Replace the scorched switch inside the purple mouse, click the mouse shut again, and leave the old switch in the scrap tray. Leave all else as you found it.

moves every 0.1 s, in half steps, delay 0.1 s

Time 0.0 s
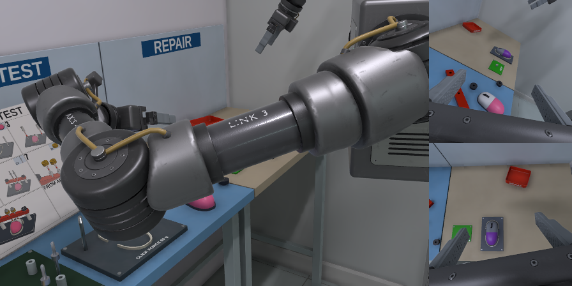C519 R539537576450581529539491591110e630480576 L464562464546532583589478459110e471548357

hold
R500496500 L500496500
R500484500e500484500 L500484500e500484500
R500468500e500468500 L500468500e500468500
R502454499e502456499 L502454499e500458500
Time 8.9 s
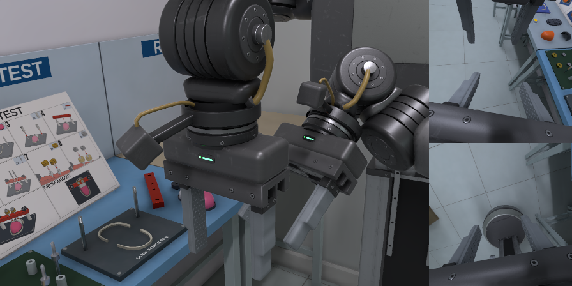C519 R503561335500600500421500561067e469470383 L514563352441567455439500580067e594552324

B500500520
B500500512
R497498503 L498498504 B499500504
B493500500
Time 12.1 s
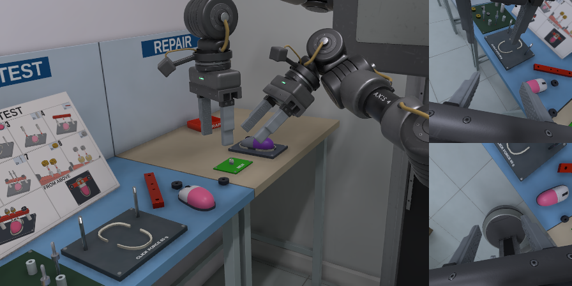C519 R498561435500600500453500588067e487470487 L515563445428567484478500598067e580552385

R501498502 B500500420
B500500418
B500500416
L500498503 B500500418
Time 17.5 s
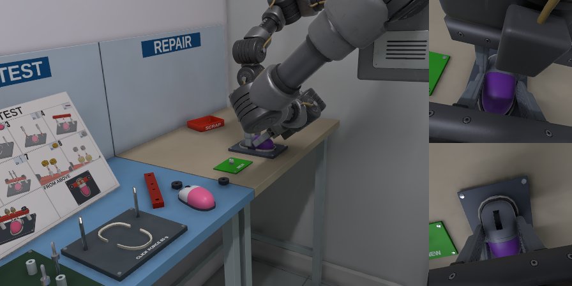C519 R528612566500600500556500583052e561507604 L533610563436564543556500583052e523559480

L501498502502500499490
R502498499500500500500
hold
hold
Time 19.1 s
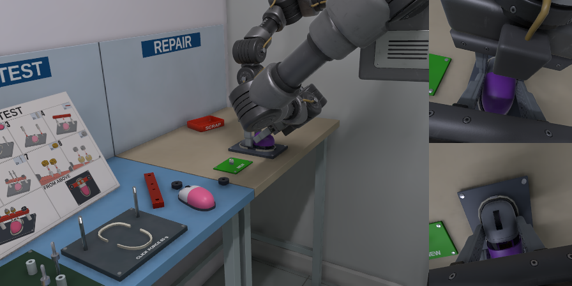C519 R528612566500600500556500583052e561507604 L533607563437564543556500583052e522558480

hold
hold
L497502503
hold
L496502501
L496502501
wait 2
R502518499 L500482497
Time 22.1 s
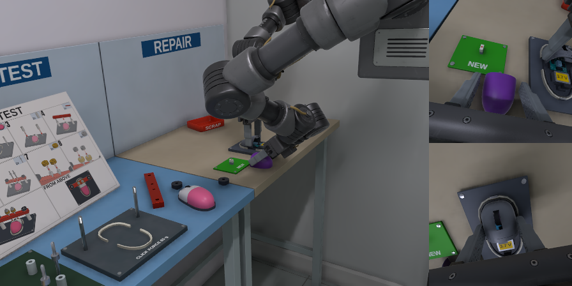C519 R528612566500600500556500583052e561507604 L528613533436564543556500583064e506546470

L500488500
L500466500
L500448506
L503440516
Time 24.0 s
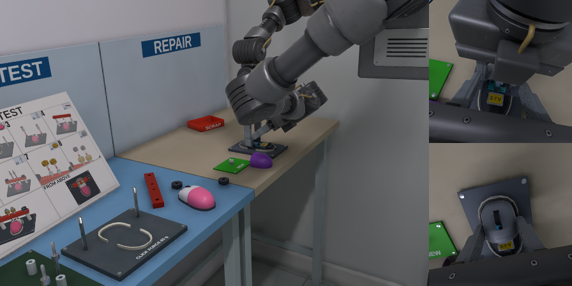C519 R528612566500600500556500583052e561507604 L533603563435562544556500583064e520555481

hold
hold
L502508499501500502483
L502516499
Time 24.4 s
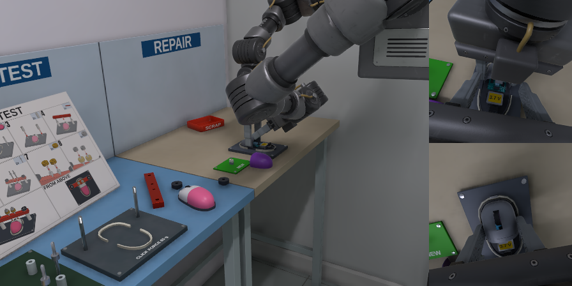C519 R528612566500600500556500583052e561507604 L533603563435562544556500583064e520555481

L499520498
L499522498
L499522498
L500520500
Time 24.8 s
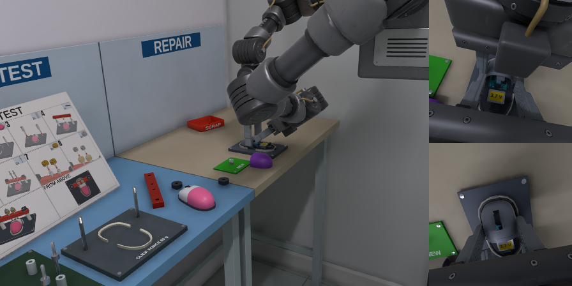C519 R528612566500600500556500583052e561507604 L533607563434561544556500583047e521555482

L500516500
L500510500
L500506500
L500502500
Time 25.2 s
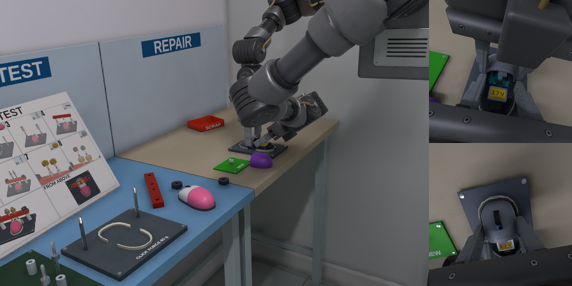C519 R528612566500600500556500583052e561507604 L533611563435561544556500583047e522556482

hold
hold
L500506500
L500514500
L499518498
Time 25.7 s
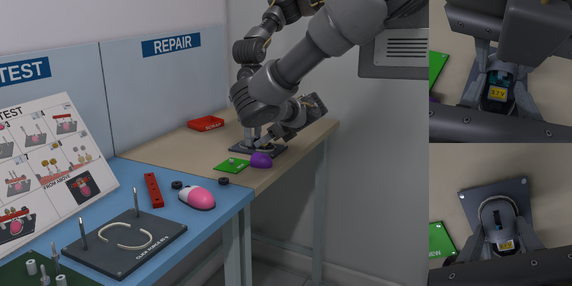C519 R528612566500600500556500583052e561507604 L533611563435561544556500583047e523556482

L497524497
R502500499
R502496499
R502490499
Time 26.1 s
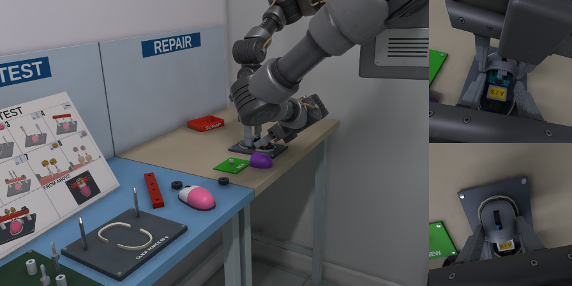C519 R528612566500600500556500583052e561507604 L533612563434560546556498583048e522556482

R502486499 L497524497
R502482499
R502478499
hold
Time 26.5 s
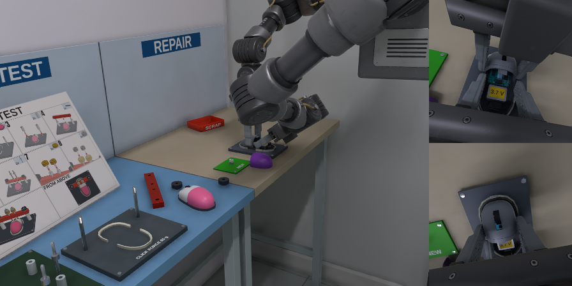C519 R529611566500600500556500583052e561506604 L533612563434559546556498583048e522555483

R497500503
hold
hold
hold
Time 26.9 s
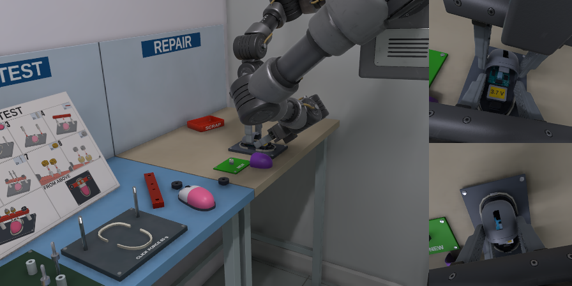C519 R529609566500600500556500583052e561505605 L533612563434559546556498583048e522555483

R497502503
R495504504
R494504505
hold
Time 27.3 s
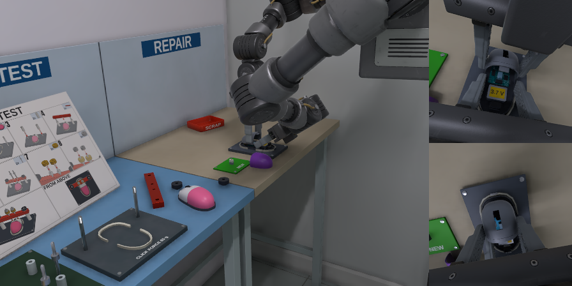C519 R529609566500600500556500583052e561505605 L533612563434559546556498583048e522555483

hold
R497480503 L497514497
R495458504 L497504497
R484454512 L499494498
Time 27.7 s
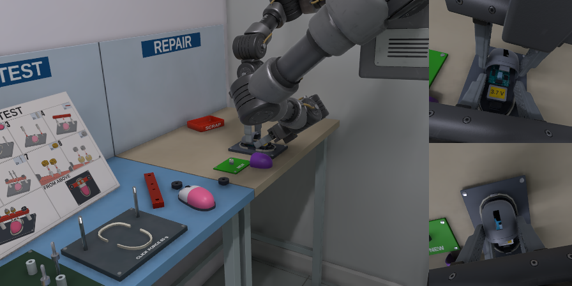C519 R528608566500600500556500583052e561504605 L533612563434559546556498583047e522555483

R470466523 L499484498
R442482540 L500478497
R421502553 L499480498
R420516554 L500488500
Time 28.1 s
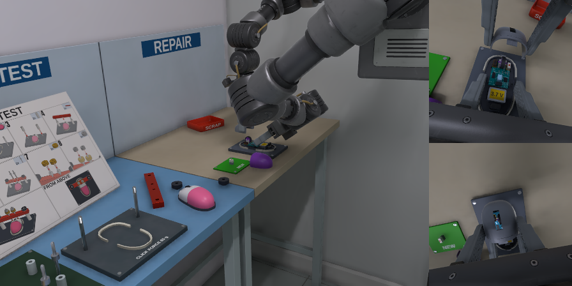C519 R521600571500600500556500583052e561499605 L533609563435561544556500583047e521556482

R433524545
R457534530
R479542516
R495550504
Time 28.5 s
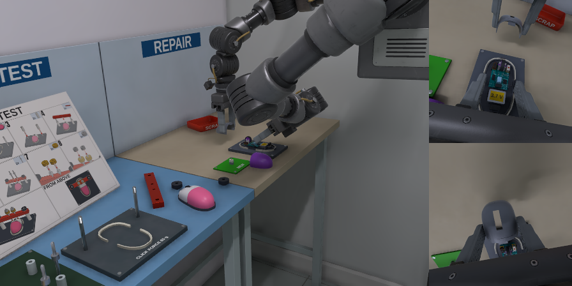C519 R507605581501600499556500583052e557503598 L533607563435561544556500583047e521555481

R500548500
R500536500
R500522500
R500510500 L500500500
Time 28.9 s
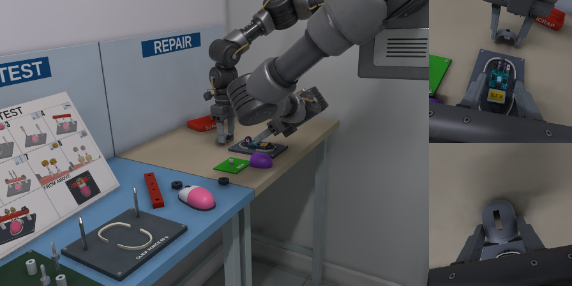C519 R507614581500600500556500583052e556510595 L533607563435561544556500583047e521555482

Re496496495
hold
hold
R500502500500500500512
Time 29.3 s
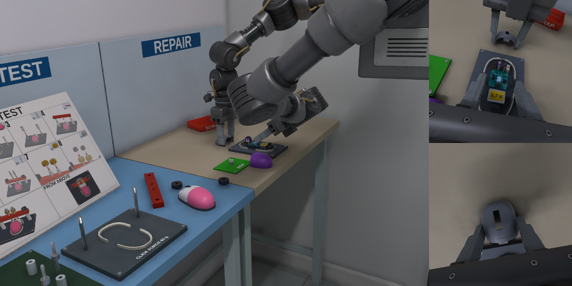C519 R507615582500600500556500583052e555510595 L533607563435561544556500583047e521555482

hold
hold
hold
hold
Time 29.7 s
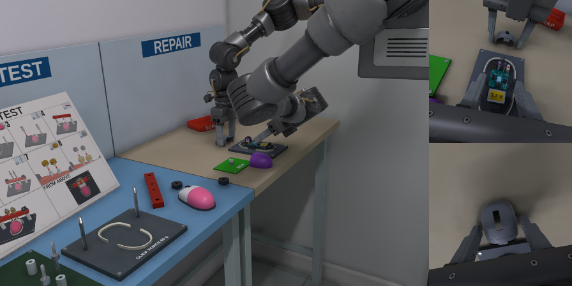C519 R507616582500600500556500583064e555510595 L533607563435561544556500583047e521555482

hold
hold
R502498499
R503498497
R503498497
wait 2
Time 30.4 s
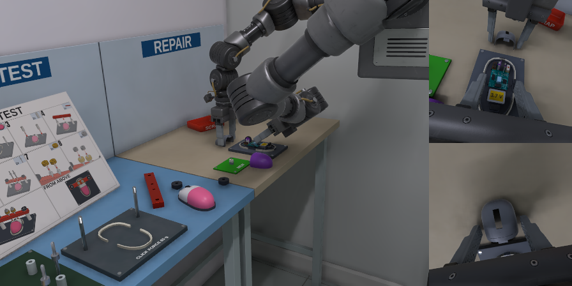C519 R507615581500600500556500583064e556510595 L533607563435561544556500583047e521555482

R500476500 L500500500500500500460
R500452500 L500500500500500500460
R502438499500498500500 L500500500500500500460
R505438496500492500500 L502500499500500500460
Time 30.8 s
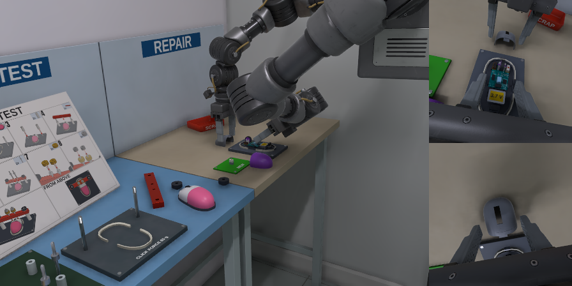C519 R507611581500600500556500583064e556506597 L533607563435561544556500583041e521555482

R506456492500482500500
R509480489499472498500
R511496488499466498500
R511502488500464500500
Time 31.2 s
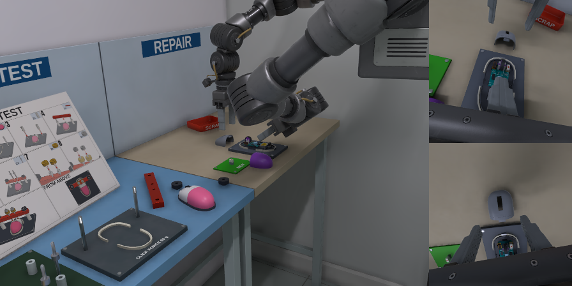C519 R508601580500600500545500589064e557499599 L533607563435561544556500583000e521555481

R512502487500464500500
R512502487500464500500
R512502487500462500500
R512502487500462500500
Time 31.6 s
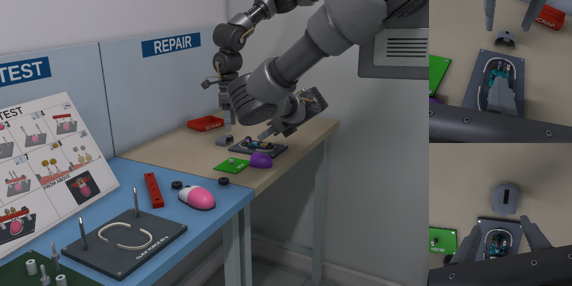C519 R511602577500600500520500598064e557497599 L533607563435561544556500583000e521555481

R512502487500464500500
R512502487500464500500
R512502487500464500500
R512502487500464500500e500502503 L498500501
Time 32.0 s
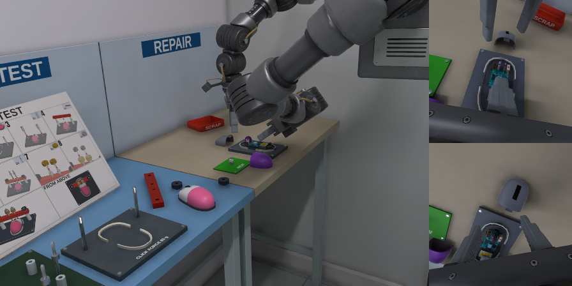C519 R513602574500600500492500600064e556495598 L533607563435561544556500583000e521555481

R512502487500464500500e501504504 L497500505503500503500
R512502487500464500500 L495498512504500505500
R512502487500464500500 L493498517504500507500
R512502487500464500500 L493498517504500507500
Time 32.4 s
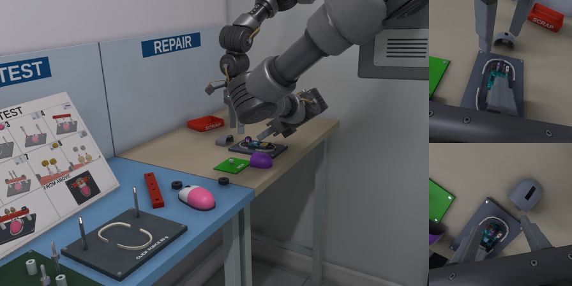C519 R516603571500600500466500594064e556495598 L533607564434560545556500583000e521554483

R512502487500464500500e499500498 L495500515507500508500e504492510
R512502487500464500500e503508503 L493500514507500508500e509490519
R512502487500462500500e501506504 L493500514504500507500
R512502487500464500500e497496497 L495498515504502507500
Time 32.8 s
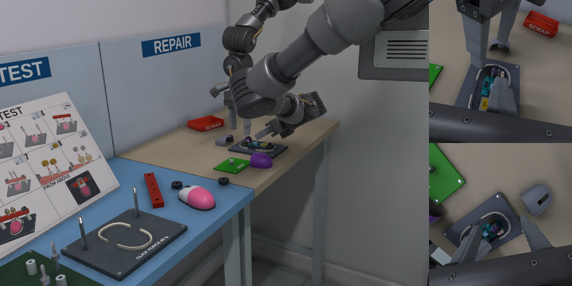C519 R518603569500600500442500581064e556495598 L531607568430554547556500583000e522552487

R512502487500464500500 L496504511
R512502487500466500500 L495508507503500503500
R509502489500472500500 L497514503
R506502492500480500500e500506503 L498514501
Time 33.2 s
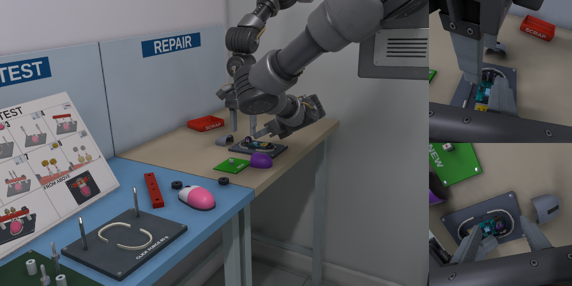C519 R521604566500600500423500563064e556494597 L530608570429550549556500583000e524551489

R503500497500490500500
R502500499 L500502500
hold
hold
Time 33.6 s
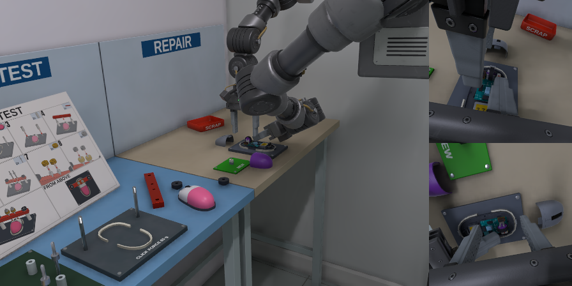C519 R522604565500600500417500556064e556495598 L530610570429550549556500583000e525552489

R500510500500500500460 L499504498
R500520500500500500460 L500506500
R500524500500500500460 L500504500
R500524500500500500470
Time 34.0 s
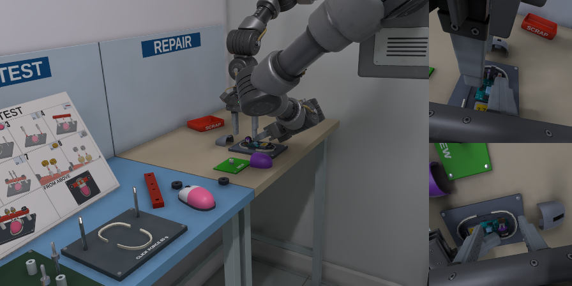C519 R522606565500600500417500556051e556496597 L530611570428550549556500583000e525552489

R500522500
R500518500
R502514499
R502512499e503518503
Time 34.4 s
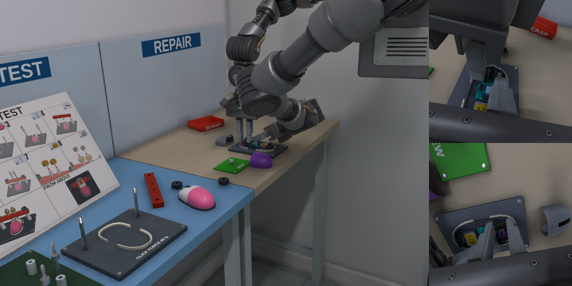C519 R522610565500600500417500556021e555500596 L530611570429550549556500583000e526552489

R500506500e505512506
hold
hold
hold
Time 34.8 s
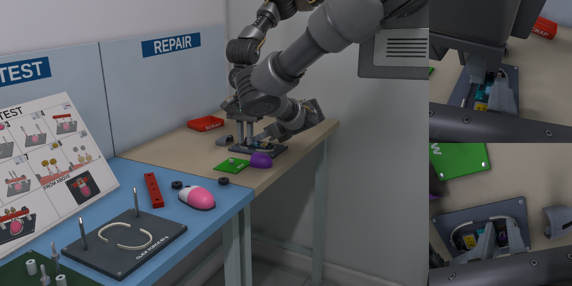C519 R522612565500600500417500556021e556502597 L530611570429550549556500583000e525552489

R500500500500502500479
hold
hold
hold
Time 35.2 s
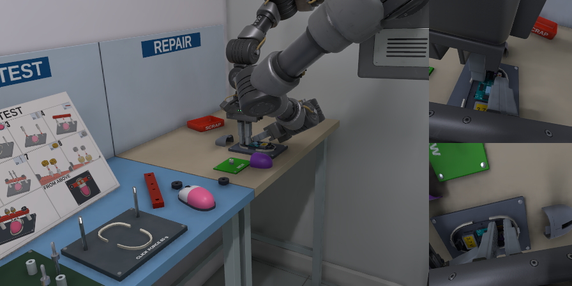C519 R522612565500600500418500557012e556502597 L530611570429550549556500583000e525552489

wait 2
L500506500
L500512500
L502516499
L500520497
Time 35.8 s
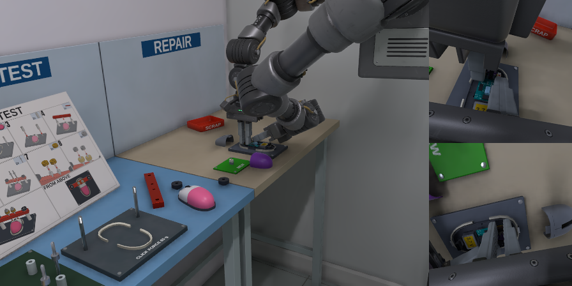C519 R522612565499600500418499557011e556502597 L530611571428549549556500583000e526552489

R500496500 L499522498
R500492500
R500488500
R497488503
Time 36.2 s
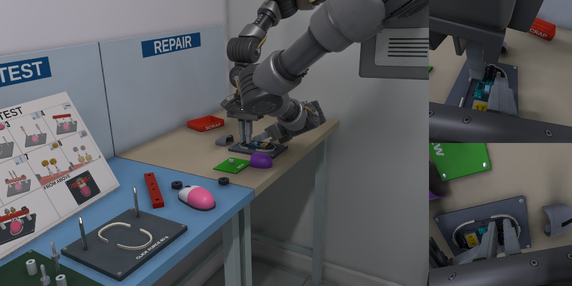C519 R522611565500600500418500557011e556502597 L530611571428548550556499583000e526552490

hold
hold
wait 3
R495502504
hold
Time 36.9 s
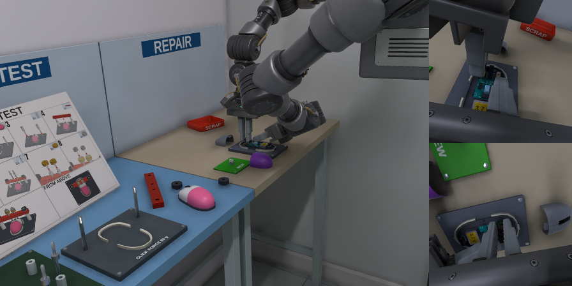C519 R522609565500600500418500557011e556500598 L530611571428548550556499583000e526552490

hold
hold
R497480503 L500504494
R494460505 L505486490
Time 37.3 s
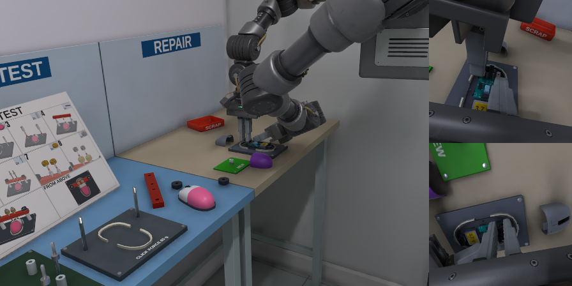C519 R522609565500600500417500556011e556500598 L530611570428548550556500583000e526552490

R489454520497506503500 L508468488
R482462534494512508500 L518458484
R472478559491520514500 L529466472497500497500
R460496579487524519500 L538476464496500495500
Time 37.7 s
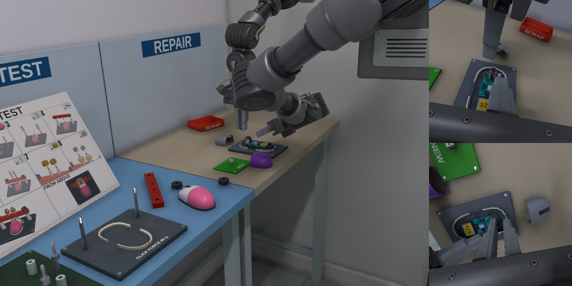C519 R518600570496600497421498561011e559494602 L533604567429550549557500582000e523549490

R456504589486528520500 L541484459496500493500
R456504589487528522500 L541486456498498494500
R456502589486528523500 L537488457496498495500
R456500589486528523500 L532490467e499504496
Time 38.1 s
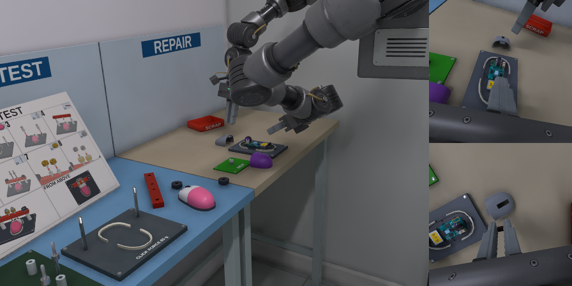C519 R509601589480597490435495576011e569497615 L542601558431554548556499583000e521546491

R457500591487528522500 L518496481499500498500e499506493
R456502589487528522500
R454502588487528522500
R456502589487528522500
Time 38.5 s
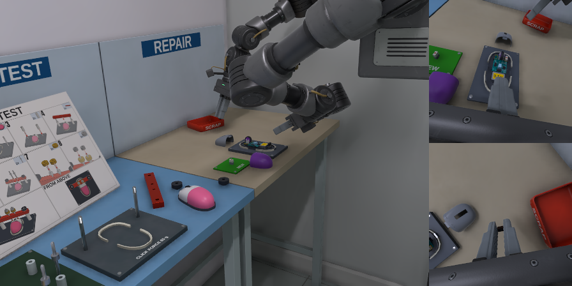C519 R500601608463592486453494588011e578503623 L545600555431556547556500583000e521546490

R455500592486528523500
R457500591487528522500
R463506577490526519500
R467516563490522516500
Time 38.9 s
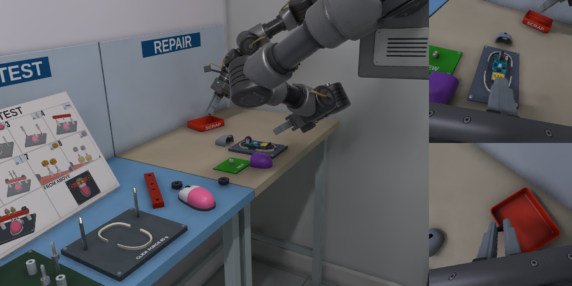C519 R491601627446583487473498596011e582511625 L545600555431556547556500583000e521546490

R480530538494512511500
R490542516497506505500
R495548504
R499546498
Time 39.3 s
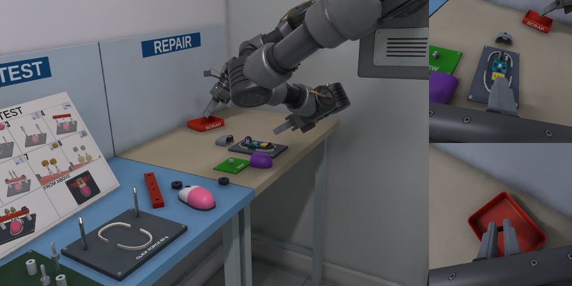C519 R487608635440579488481501598011e581520621 L545600555431556547556500583000e521546490

R499534498
R500522500
R502510499
hold
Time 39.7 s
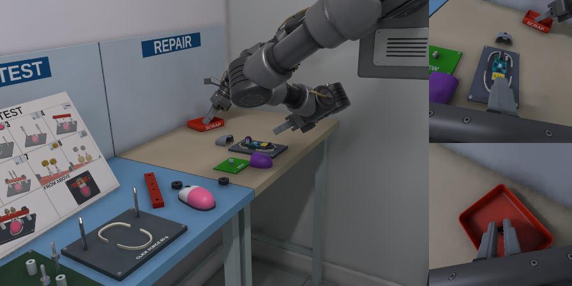C519 R487614635440579488481501598011e578527617 L545600555431556547556500583000e521546490

hold
hold
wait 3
R503498497
hold
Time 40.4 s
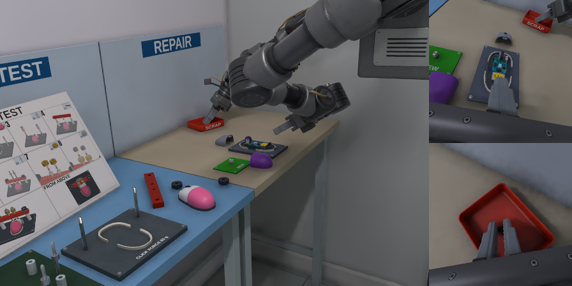C519 R487614635440579488481501598011e578527617 L545600555431556547556500583000e521546490

hold
hold
R499500498500500500510
R499500498500500500509
hold
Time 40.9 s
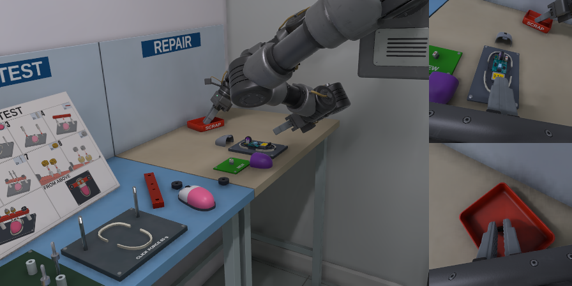C519 R487614634440579488481501598011e579526617 L545600555431556547556500583000e521546490

hold
hold
hold
hold
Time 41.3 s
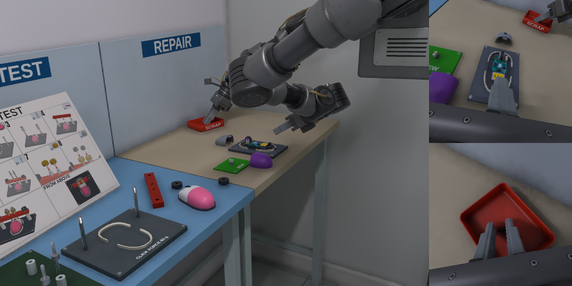C519 R487614634440579488481501598021e579526617 L545600555431556547556500583000e521546490

hold
R500490500
R500470500
R502450499
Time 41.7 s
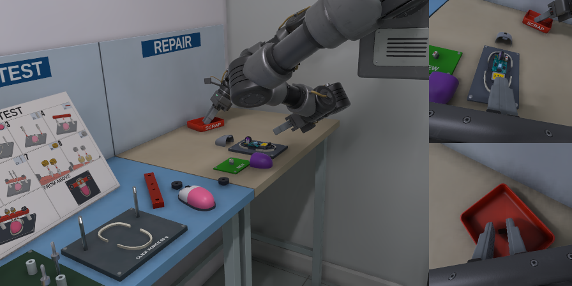C519 R487613634440579488481501598020e579526618 L545600555431556547556500583000e521546490

R503436492502498499500
R505438475505494496500
R509458447506488492500
R515482420507484486500
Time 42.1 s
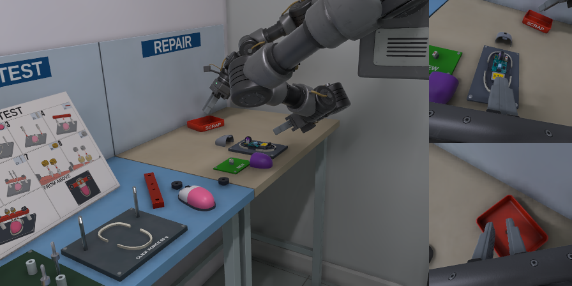C519 R488601631441580488479499598020e583516624 L545600555431556547556500583000e521546490

R519496404508480485500
R520502398510478484500e473468487
R520504395511478482500
R522504394511478482500
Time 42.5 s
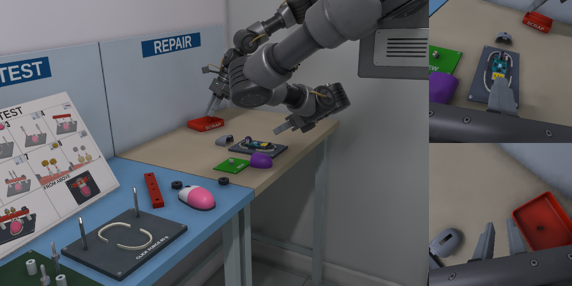C519 R492600611452587486465495593020e580508624 L545600555431556547556500583000e521547490

R522506394511478482500
R520504395511478482500
R520504398510478484500
R521504397510478484500
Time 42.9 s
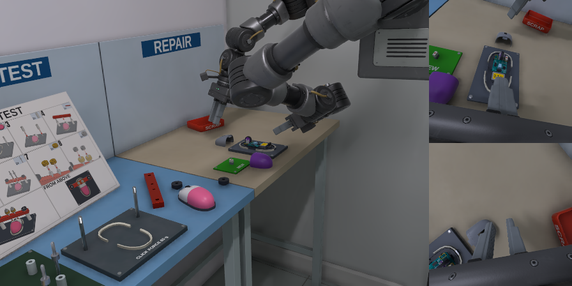C519 R496601588466593487449493586020e571504617 L545600555431556547556500583000e521547490

R521504397511478482500
R520504395511478482500
R520504398511478482500
R521504397510478484500
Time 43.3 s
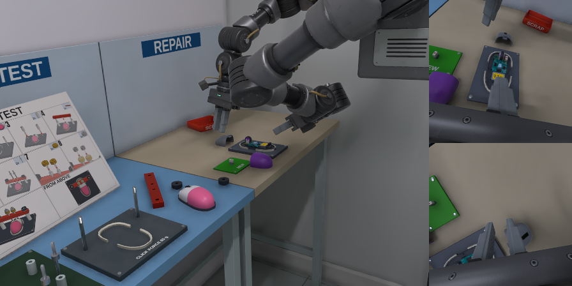C519 R501602566479597490435494576020e560501604 L545600555431556547556500583000e521547490

R521502397510478484500e447490408
R521502399511478482500
R520502398511478482500 L500498500
R519502409509482486500
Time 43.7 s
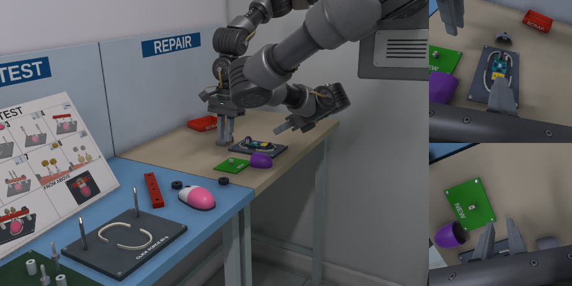C519 R505602545493600496423497564020e550500585 L545600555431556547556500583000e521547490

R516502430506486489500
R510500457503490492500
R504500480
hold
